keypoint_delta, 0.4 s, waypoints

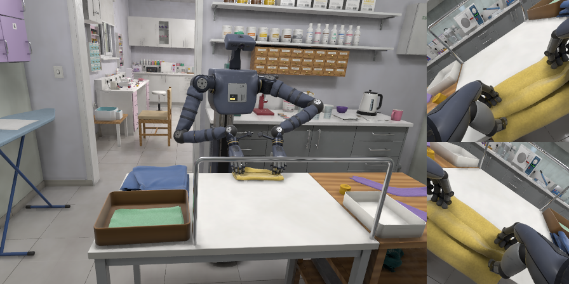R 170 587 1334, 14 99 -4, 15 -6 -99, 35, tips 15 22 124, 21 72 125, 4 72 125, -13 72 122, -27 74 109. L 350 586 1350, -12 99 -7, -8 6 99, 34, tips 15 -22 124, 21 -71 125, 4 -71 125, -13 -72 122, -27 -73 109. Base. Camera 614, 1 31 95, 100 -4 0

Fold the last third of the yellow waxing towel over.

R501500485502501494501500503t500500500i500500500m501500501l500500500 L503501485499501500499497491t500500500i500500500m500498501r500499499l500500500 B500500500
